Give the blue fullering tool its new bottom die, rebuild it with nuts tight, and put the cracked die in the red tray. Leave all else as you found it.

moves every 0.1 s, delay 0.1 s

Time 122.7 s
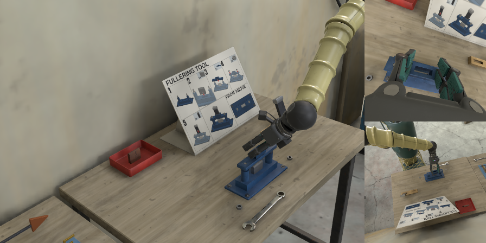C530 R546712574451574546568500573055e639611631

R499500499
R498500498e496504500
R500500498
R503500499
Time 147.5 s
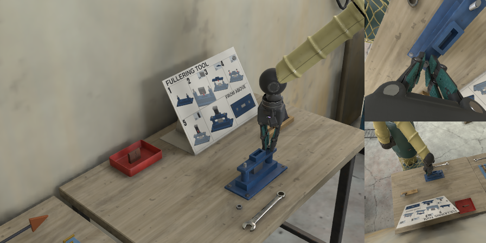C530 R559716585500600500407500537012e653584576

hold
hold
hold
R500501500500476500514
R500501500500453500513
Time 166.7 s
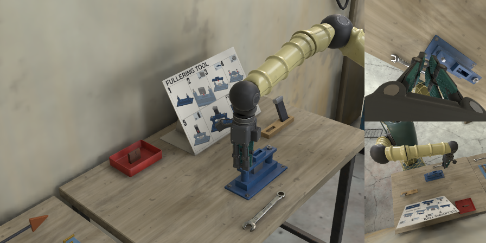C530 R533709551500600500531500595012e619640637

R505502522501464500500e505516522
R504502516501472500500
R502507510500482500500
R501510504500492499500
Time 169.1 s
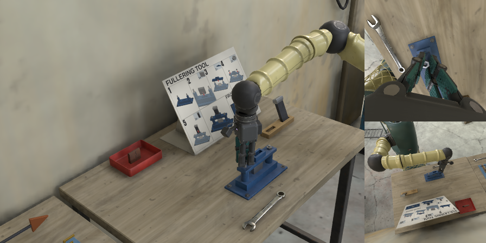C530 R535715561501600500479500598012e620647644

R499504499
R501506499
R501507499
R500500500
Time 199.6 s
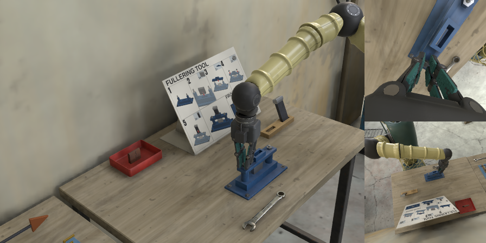C530 R536716561501600500583499444012e625627634

R498500500501556500500
R498500500501556500500e507475474
R498500500501556501500
R498500500501556501500e508475470
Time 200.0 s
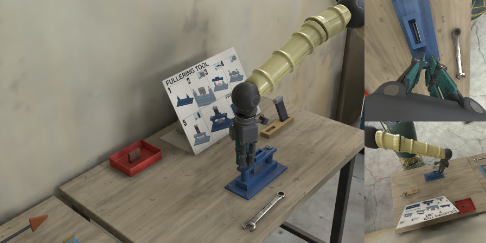C530 R536716561501600499506499400012e629614621

R498501500501556501500
R498501500501556500500e508477466
R498501500501557500500
R498501500501556500500e508480461
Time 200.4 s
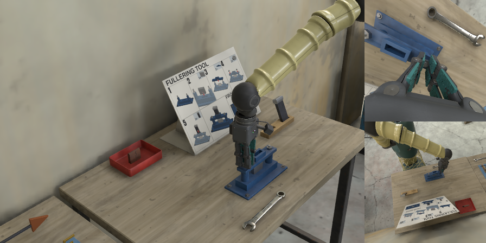C530 R536716560501600499431500428012e632605608

R498501500501556501500
R498501500501556501500e507483457
R498501500501556500500
R498501500501556500500e506489454
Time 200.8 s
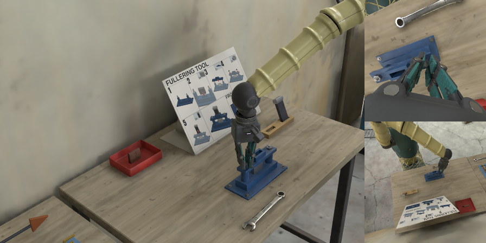C530 R536716560501600499400501501012e635598591

R498501500502542501500
R498501500502519501500
hold
hold
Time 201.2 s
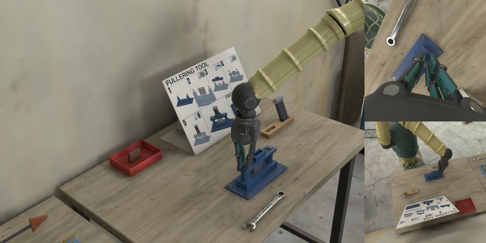C530 R536716560501600500407500537012e636596581

R500500500500500500500
hold
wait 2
R499501500500479500514
R498501500500456500513e494508536
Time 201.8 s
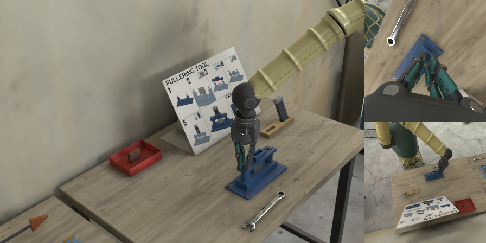C530 R536716560501600500407500537012e636596581

R498501500499446500500
R500500501499446500500
R501499500500446500500e494516542
R500499499500446500500
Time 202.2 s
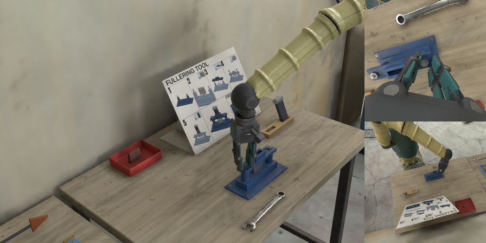C530 R535716560500600500410500456026e633602602

R499500500499446500500
R500500500500445500500e492522537
R501500499500446500500
R500501500500446500500
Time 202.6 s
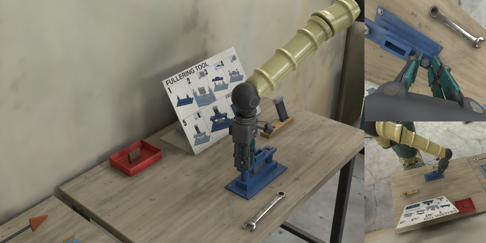C530 R535716560500600500471500404026e630611617

R499500500500446500500e492524528
R500500499500446500500
R500500500500445500500e492526525
R500500500500446500500
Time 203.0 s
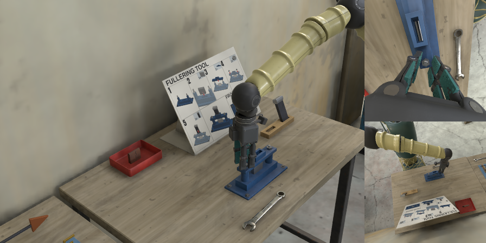C530 R535716561500600500550500413026e627621629

R500500500500446500500e492525521
R500500499500445500500
R500501499500445500500e492524516
R500500500500446500500
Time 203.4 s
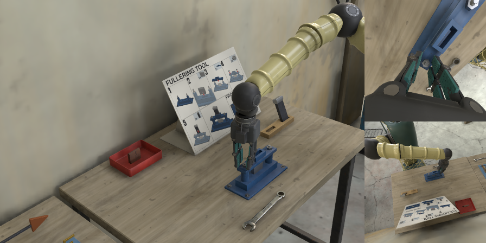C530 R535716561500600500597500477026e624632637

R501500500500446500500e493524513
R501500499500445500500
R500501500500445500500e493523510
R500500500500446500500
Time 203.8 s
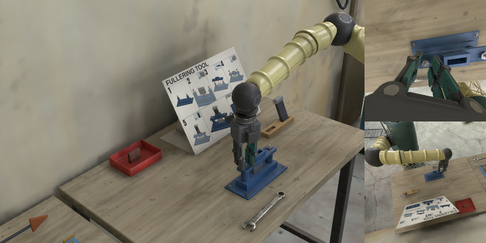C530 R535716561500600500583500555026e622641642

R500500499500447500500e494520508
R500500499500447500500e494520507
R500500500500448500500e495519507
R500500500500451500481
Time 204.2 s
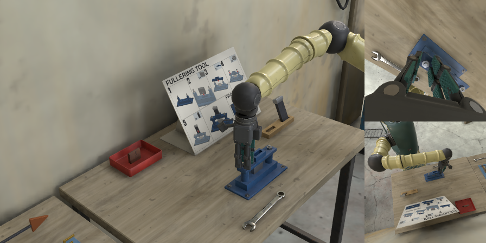C530 R535716560500600500518500598026e619649646

R500500500500483500500e498507502
R500500499500524500500
R498500500500547500500e504485495
R498500500501555500500e504482493
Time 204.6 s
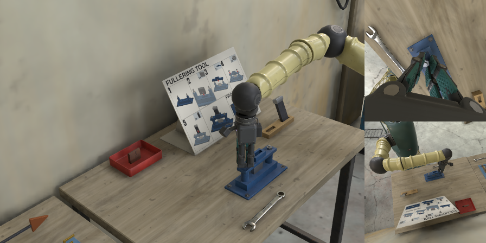C530 R536716561501600500514500599013e620648645

R498500500501556501500
R498500500500556501500e506479491
R498500499500555501500
R498500499501556500500e505479488
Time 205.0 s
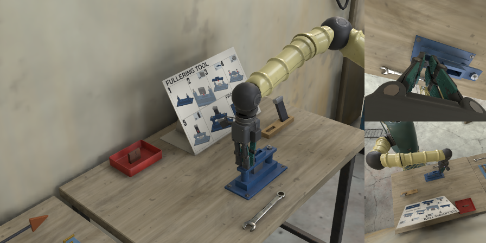C530 R536716561501600500581500558012e622640641

R498500499501556500500
R498500499500556501500e506477487
R498501500500556501500
R498501500501555500500e506477483
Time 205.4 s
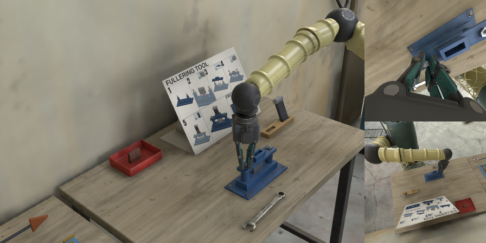C530 R536716561501600500600499490012e624633638

R498501499501556500500
R498501499501556501500e507475479
R498501500501556501500
R498501500501555500500e507476476
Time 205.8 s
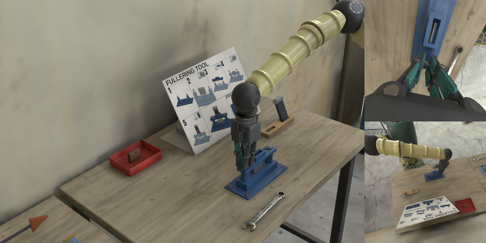C530 R536716561501600500561499421012e626623630

R498501500501556500500
R498501500501556501500e508476470
R498501500501556501500
R498501500501556500500e508477466
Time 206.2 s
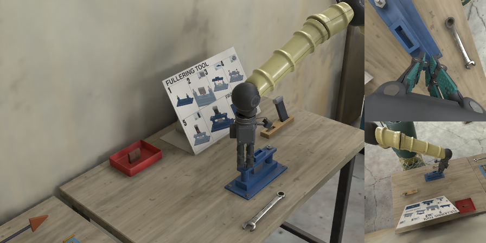C530 R536716560501600500485500401012e629613619

R498501500501556500500
R498501500501555501500e507479462
R498501500501539501500
R498501500501518501500
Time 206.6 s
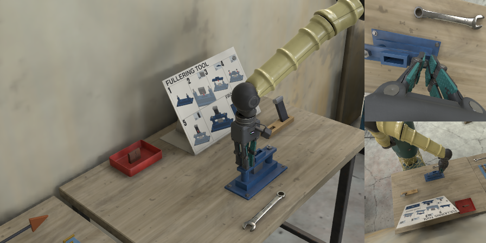C530 R536716560501600499418500443012e632604605

hold
hold
R498501500500508500500
R498501500500514500500
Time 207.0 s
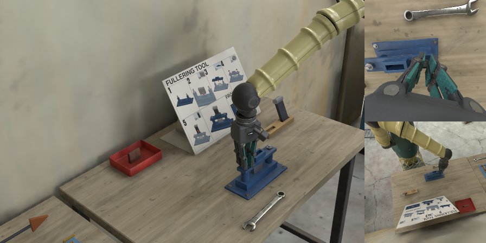C530 R536716560501600500410500456012e633602602

R498501500501516501500
R498501500501516501500
R498501500500517501500e502497489
R498501500500517500500
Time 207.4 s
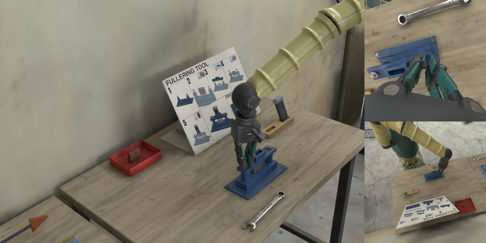C530 R536716560501600500402501478012e634600596

R498501500500517500500
R498501500500516501500
R498501500501516501500
R498501500501517501500
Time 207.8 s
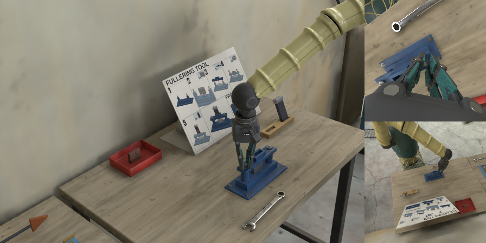C530 R536716560501600500400501498012e635599592

R498501500500517501500e501497488
R498501500500517501500
R498501500500516501500
R498501500501516501500
